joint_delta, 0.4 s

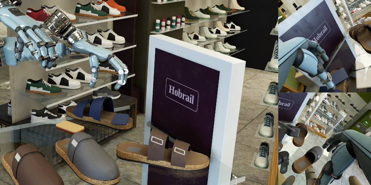R joints 117 55 -62 102 79 -96 73, 505 -25 1388, 0 0 -100, 100 0 0, 108, tips 16 23 126, 25 155 127, 7 155 127, -11 156 122, -28 156 103. L joints 82 59 -42 105 51 -106 79, 587 192 1280, 6 -10 -99, -88 -47 -1, 66, tips 16 -47 128, 25 -130 128, 6 -130 127, -11 -131 123, -28 -134 106. Torso joints 476. Camera 1387 -826 1692, -52 79 -32, 83 56 5

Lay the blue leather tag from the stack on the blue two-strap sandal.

R502500500499501499499500 L564545456550582484556501t500501500i500500500m500499500r500500500l500500500 T498
